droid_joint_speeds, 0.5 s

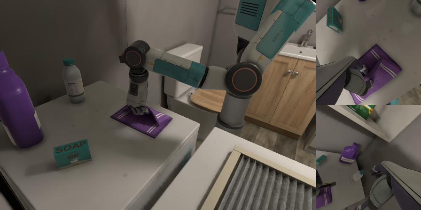R joints 103 26 -86 103 -113 88 -103, 535 -4 1279, 0 0 -100, 100 0 0, 93, tips 15 -10 122, 21 103 119, 4 105 123, -13 105 119, -28 101 98. L joints 28 14 -25 83 26 -104 71, 482 114 904, -43 -48 -77, -51 -57 64, 4, tips 18 -45 120, 21 -60 122, 4 -68 123, -12 -68 120, -28 -70 108. Torso joints 562. Camera 529 737 1309, -14 -82 -55, -99 15 4

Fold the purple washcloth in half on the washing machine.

[0.00, 0.00, 0.00, 0.00, 0.00, 0.00, 0.00, 0.00, 0.000, 0.000, 0.000, 0.000, 0.000, 0.000, 0.000, 0.000, 0.000, 0.000, 0.000, 0.000, 0.000, 0.000, 0.000, 0.13, 0.06, -0.02, -0.32, -0.12, 0.26, -0.13, 1.00, 0.000, 0.000, 0.000, 0.000, 0.000, 0.000, 0.000, 0.000, 0.000, 0.000, 0.000, 0.000, 0.000, 0.000, 0.000, 0.000]
